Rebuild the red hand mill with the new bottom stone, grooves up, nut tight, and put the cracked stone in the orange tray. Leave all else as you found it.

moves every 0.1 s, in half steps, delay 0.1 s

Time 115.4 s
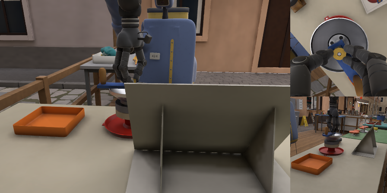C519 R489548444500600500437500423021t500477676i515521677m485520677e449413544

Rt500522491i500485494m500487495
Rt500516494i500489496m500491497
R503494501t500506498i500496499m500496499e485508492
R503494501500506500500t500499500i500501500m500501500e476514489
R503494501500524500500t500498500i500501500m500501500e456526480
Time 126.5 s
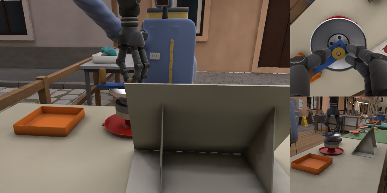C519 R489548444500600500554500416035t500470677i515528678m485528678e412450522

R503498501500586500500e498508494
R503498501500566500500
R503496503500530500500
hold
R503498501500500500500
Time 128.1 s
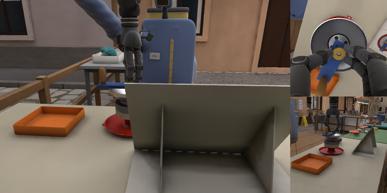C519 R489548444500600500536500407023t500476676i515521677m485521677e414447524

R504496501498402501500e514478510
R504496501498402501500
R504496501498402501500e516478510
R504496501498402501500
R505498503498402501500e516478512
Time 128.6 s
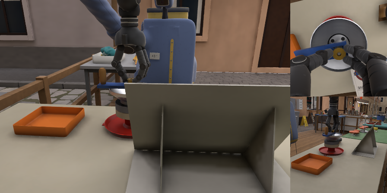C519 R489548444500600500596500473023t500476676i515521677m485521677e418440527

R505498503500402500500
R505496503500402500500e521478512
R505496503498404501500
R505496503498404501500e519476513
R505498503500402500500
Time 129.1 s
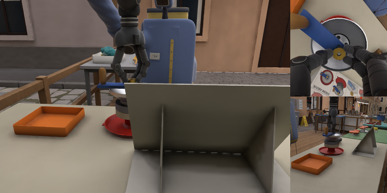C519 R489548443500600500579500561023t500476676i515521677m485521677e424433532

R506498505500400500500e525476513
R506498505497400499500
R506496505498398501500e526476517
R504498505500398500500
R506496505500398500500e532474515
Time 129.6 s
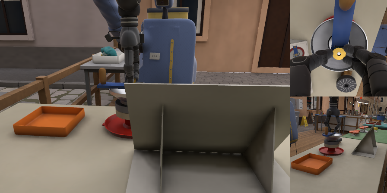C519 R489548443500600500486500599023t500475676i515521677m485521677e433424537

R504498505498398501500
R504498505498398501500
R504498505500398500500e536478514
R504498505500398500500
R504498505500398500500
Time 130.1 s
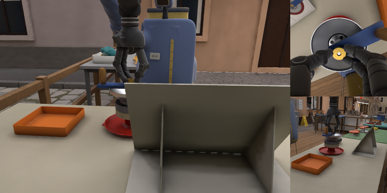C519 R489548443500600500410500544023t500476676i515521677m485521677e443416542

R501496504500400500500
R501498504497404499500e521490506
R501498504497406499500e502498499
R501498504500408500500e496504495
R501498502500410500500e498506492
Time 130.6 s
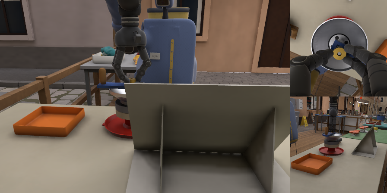C519 R489548443500600500411500453023t500476676i515522677m485522677e449413544

R501498502500436500500e498504494
R501498502500474500500
hold
hold
Rt500509497i500495499m500495499e489510491
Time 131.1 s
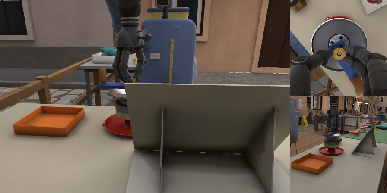C519 R489548444500600500435500424023t500476676i515522677m485522677e449413544

R503498501500508500500t500502500i500499500m500499500e477516486
R501498502500528500500t500499500i500501500m500501500e457528478
R503498501500550500500t500498500i500502500m500502500e452532473
R503498501500574500500t500497500i500504500m500503500
R503498501501592502500m500503500
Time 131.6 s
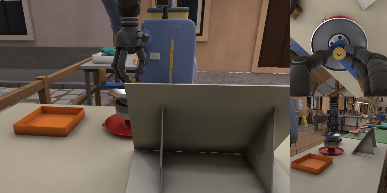C519 R489548444501600500416500445028t500473677i515523677m485524678e438419540

R503498501503600501500t500498500
R504498501502600499500
R503498501500600500500i500501500m500502500
R503498503500602500500i500501500e472530479
R503496503502600499500i500502500
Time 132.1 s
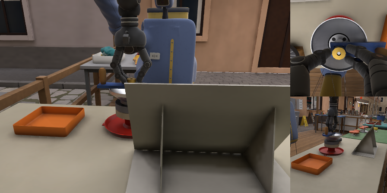C519 R489548443500600500407500537033t500471677i515527678m485527678e428427535

R503498501503598501500t500499500
R502498499501596502500
R503498501500596500500m500501501e479528481
R503498503502596499500
R503498503502596499500m500501500
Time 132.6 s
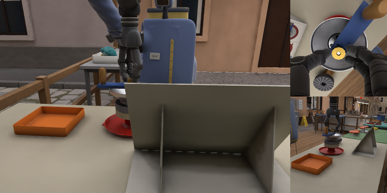C519 R489548443500600500476501597036t500470677i515528678m485528678e421435531

R503498501501596502500e484528482
R503498501501596502500
R504498501502598499500e486526483
R503498501502598499500
R501498502502596499500
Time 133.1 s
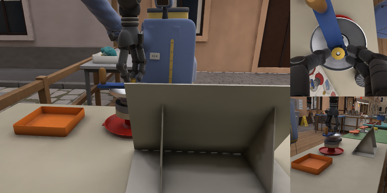C519 R489548444500600500556500583036t500470677i515528678m485529678e418440527

R503498501500596500500e487526485
R503500501501596502500
R503498503503596501500
R503498501502596499500e489526485
R501498502500594500500
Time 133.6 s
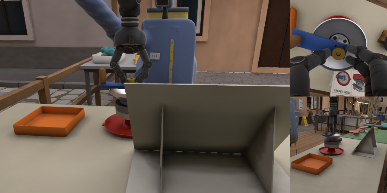C519 R489548444500600500600500504036t500470677i515528678m485529678e414447524

R503496501500590500500e492520488
R503498501502586499500e504498499
R503498501502590499500e507492502
R505498503500594500500
R503500501500592500500e490522488
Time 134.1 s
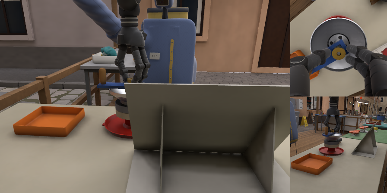C519 R489548444500600500560500420036t500470677i515528678m485529678e413450522

R500500500500588500500e496510495
R501496502500578500500e499502498
R503496503500546500500
hold
hold
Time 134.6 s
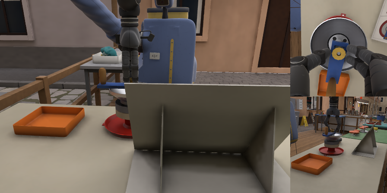C519 R489548444500600500501500400036t500470677i515528678m485529678e412451522

hold
R503496501500498500500t500506500i500496500m500495500e505494503
R503496503500496500500t500512500i500489500m500488500e509486508
R505496503500494500500t500505499i500497500m500497500e509484508
R503498501500492500500m500500499e508490504
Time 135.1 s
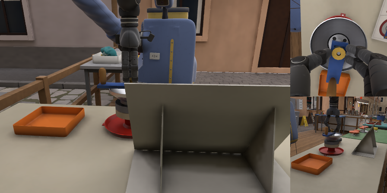C519 R489548444500600500502500400025t500475678i515523678m485523678e414448523

R502498499500474500500t500507496i500498498m500498498e499502498
R503498501498452501500t500513495i500493497m500493497
R503496501498430501500
R503496501498412501500t500514495i500492498m500492498e511484507
R504496499500404500500
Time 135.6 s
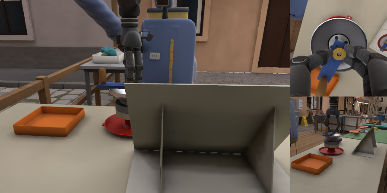C519 R489548444500600500544500410023t500476676i515522676m485522677e415445525

R504496501500402500500e516478510
R504496501498402501500
R504496501498402501500
R504496501498402501500e516478512
R505496503498402501500
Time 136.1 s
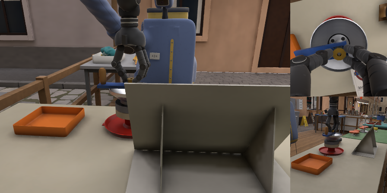C519 R489548443500600500598500482023t500476676i515521677m485522677e419439528

R505496503498402501500e519476513
R507496502500402500500
R507496502500402500500e521476512
R505496503498402501500
R506496505498402501500
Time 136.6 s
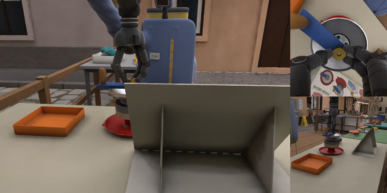C519 R489548443500600500579500561023t500476676i515521677m485521677e424433531

R506496505500400500500e523476514
R506496505500398500500
R506496505498398501500e528472516
R504496505497398499500
R504496505500398500500e530476516
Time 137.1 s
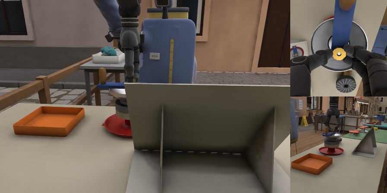C519 R489548443500600500486500599023t500476676i515521677m485521677e433424537

R504496505500398500500
R504496505498398501500e536476516
R504496505497398499500
R502496506498398501500
R501496504500398500500e542478512
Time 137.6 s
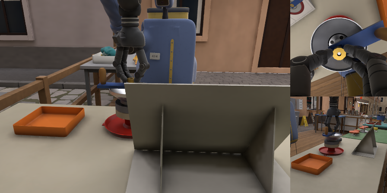C519 R489548443500600500415500552023t500476676i515521677m485521677e441418541

R501496504500400500500
R501496504500402500500e518492505
R501496504498406501500e501502497
R501496502499408498500e496504495
R501496502500408500500e498504494
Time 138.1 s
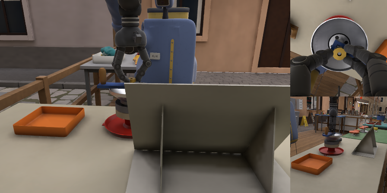C519 R489548443500600500408500461023t500476676i515522677m485522677e449413544

R501496502498436501500
R503496501500474500500
hold
hold
R503496501500504500500t500512496i500493498e484510490
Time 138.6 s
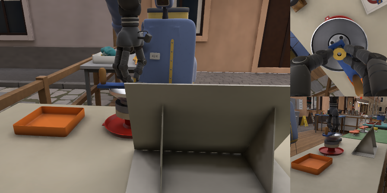C519 R489548444500600500436500424023t500476676i515522677m485522677e449413544

R503496501500508500500t500505498i500497499m500497499e472516486
R500498500500526500500t500499500i500501500m500499500e455528478
R503498501500548500500t500498500i500502500m500502500e452532475
R503496501500574500500t500498500i500503500m500503500
R503496501500592500500t500498500i500503500m500503500
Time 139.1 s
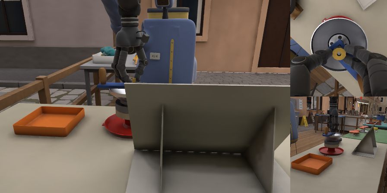C519 R489548444500600500421500438026t500474676i515523677m485523677e440418541

R503498501502600499500
R503498501502602499500
R503498501503602501500t500499500i500502500m500502500
R505498503503600501500e476528478
R505498503501598502500
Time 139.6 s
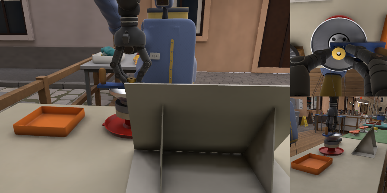C519 R489548443501600500404501528032t500472676i515526677m485526677e430426536

R503498503501598502500m500501500
R501498502500598500500t500499500i500501500e475530481
R501500502502596499500i500501501m500501501
R503498501502596499500
R503498501500596500500e484528482
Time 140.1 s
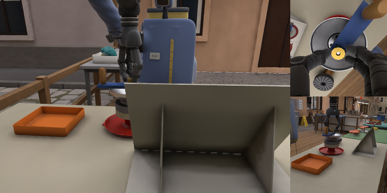C519 R489548444500600500466500594035t500470676i515528677m485528678e423433531

R503498501501596502500
R503496501503596501500
R503498501502596499500e484528482
R503498501500596500500
R503498503500596500500
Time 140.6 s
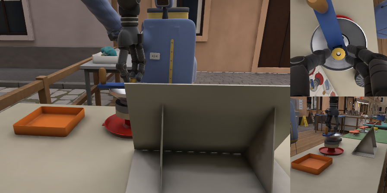C519 R489548443500600500555500583035t500470676i515528678m485528678e418440528

R503498501502596499500e488526483
R503498501502596499500
R503498501503596501500
R503498501502596499500e491526486
R503498501500596500500
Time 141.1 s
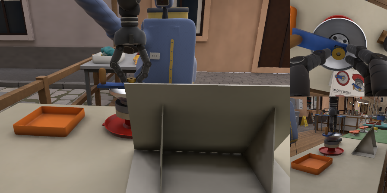C519 R489548444500600500600500506035t500470676i515528678m485528678e414447524

R503496503500590500500
R503498501502584499500e504496499
R503498501503556501500e513478508
R503494503501520502500
hold
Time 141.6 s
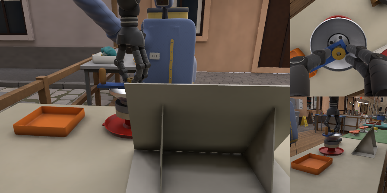C519 R489548443500600500575500434035t500470676i515528678m485528678e414448523

hold
R503498501t500502500i500497500m500497500e501496504
R504498501500496500500t500510500i500489500m500489500e506488506
R505496503498494501500t500502499i500498499m500497499e503492503
R503498503498492501500t500506498i500495498m500495498
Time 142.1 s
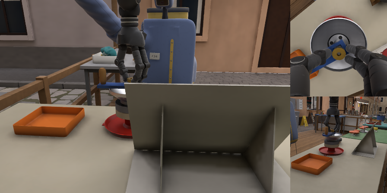C519 R489548443500600500575500434029t500473676i515525678m485525679e415446524

R503498501500474500500t500511496i500494497m500493497
R503498501500452500500t500514496i500491498m500491497e508492504
R504496501500428500500t500512496i500492498
R503496501500412500500t500513496i500492498m500491498e511482509
R504496501498404501500m500491497
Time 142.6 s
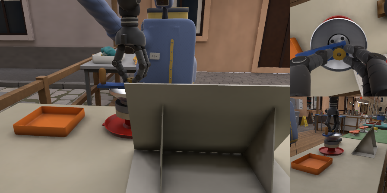C519 R489548444500600500594500465023t500475676i515521677m485521677e416443526

R504496501498402501500e514478512
R504496501500404500500
R505496503500404500500e516478512
R505496503497404499500
R505496503497404499500e517476514
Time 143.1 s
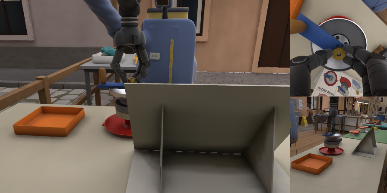C519 R489548443500600500579500561023t500475676i515520677m485521677e421435530

R505496503498402501500
R505498503498402501500
R505496503500404500500e523478514
R506496505500402500500
R506496505498400501500e528474514
